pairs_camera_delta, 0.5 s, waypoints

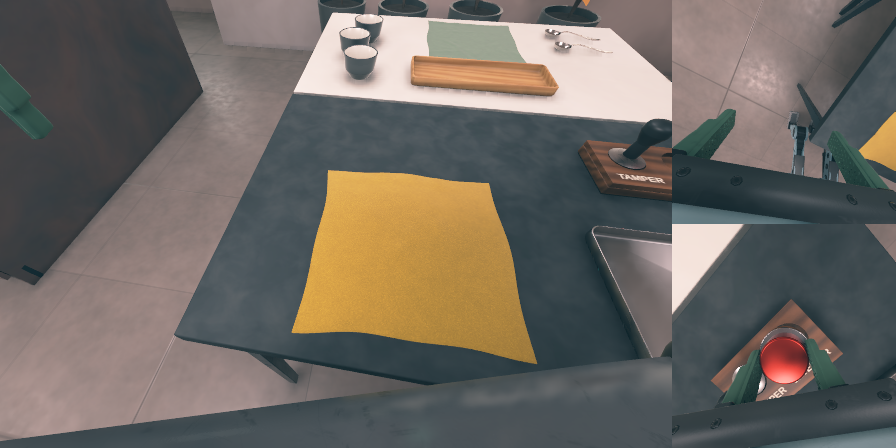R 636 -155 429, 13 44 89, 75 54 -37, 50. L -339 -88 241, 0 58 81, 99 -9 6, 110. Base. Camera 362, 0 -58 -81

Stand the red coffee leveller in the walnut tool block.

R: position x=-1 y=+13 z=+19 rotation rx=+0.1 ry=-0.1 rz=+0.0 grip=-9 | L: position x=-1 y=+0 z=+0 | base forward=+0 left=+0 turn_left=+0.0
